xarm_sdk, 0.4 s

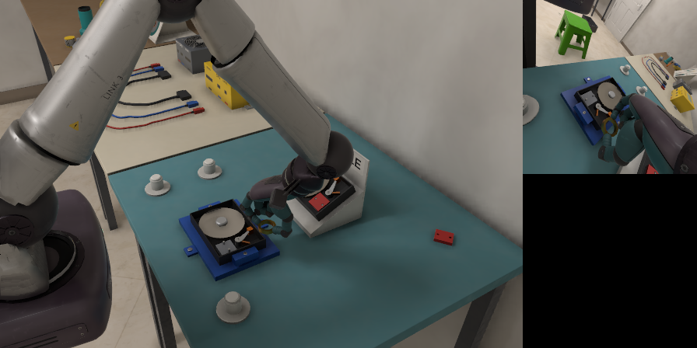R 450 68 59, 1 0 -100, -51 86 -1, 18, tips 17 24 107, 17 68 108, 6 45 64, -10 42 58, -22 41 52. Base. Camera 187 -552 668, 31 76 -58, 92 -38 -1
arm.set_servo_cartesian([450.2, 68.0, 59.0, -179.5, 0.5, -149.1])
arm.set_gripper_position(157)
arm.move_thumb(17.0, 23.7, 106.8)
arm.move_index(17.4, 68.2, 108.1)
arm.move_middle(6.4, 44.5, 64.2)
arm.move_ring(-10.3, 41.8, 57.6)
arm.move_little(-21.5, 41.1, 51.9)
base.move(0.0, 0.0, 0.0)

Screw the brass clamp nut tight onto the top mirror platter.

arm.set_servo_cartesian([402.4, 135.7, 57.7, -179.4, -0.1, -101.0])
arm.set_gripper_position(21)
arm.move_thumb(17.6, 26.1, 105.5)
arm.move_index(18.1, 63.1, 106.6)
arm.move_middle(6.4, 44.6, 64.2)
arm.move_ring(-10.5, 41.9, 57.5)
arm.move_little(-21.2, 41.2, 51.8)
base.move(0.1, 0.0, 0.0)
